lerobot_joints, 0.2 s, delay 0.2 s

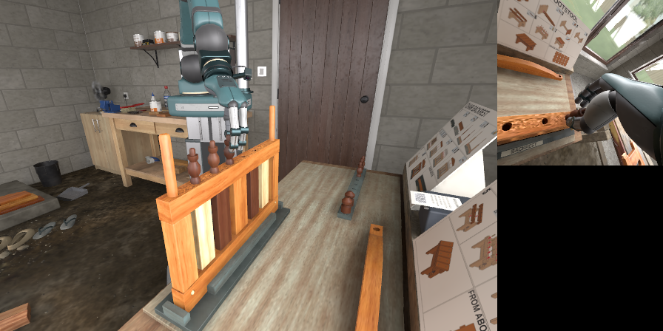R joints -29 32 106 2 -4, 580 303 1072, 8 -1 -100, 84 54 6, 34, tips 15 22 124, 20 69 125, 4 72 125. Torso joints 756. Base. Camera 1042 437 1199, -92 -21 -34, -21 98 -2
{"j1.pos": -29.0, "j2.pos": 31.6, "j3.pos": 106.0, "j4.pos": 1.8, "j5.pos": -4.5, "grip.pos": 35, "thumb_x.pos": 15.4, "thumb_y.pos": 21.6, "thumb_z.pos": 124.1, "index_x.pos": 20.4, "index_y.pos": 69.3, "index_z.pos": 125.2, "middle_x.pos": 3.8, "middle_y.pos": 71.6, "middle_z.pos": 125.1, "t1.pos": 756.4, "forward.pos": 0.0, "left.pos": 0.0, "turn_left.pos": 0.0}

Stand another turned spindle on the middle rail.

{"j1.pos": -29.0, "j2.pos": 30.7, "j3.pos": 106.0, "j4.pos": 2.6, "j5.pos": -4.5, "grip.pos": 36, "thumb_x.pos": 15.4, "thumb_y.pos": 22.0, "thumb_z.pos": 123.9, "index_x.pos": 20.9, "index_y.pos": 70.6, "index_z.pos": 125.1, "middle_x.pos": 3.8, "middle_y.pos": 71.6, "middle_z.pos": 125.0, "t1.pos": 756.5, "forward.pos": 0.0, "left.pos": 0.0, "turn_left.pos": 0.0}
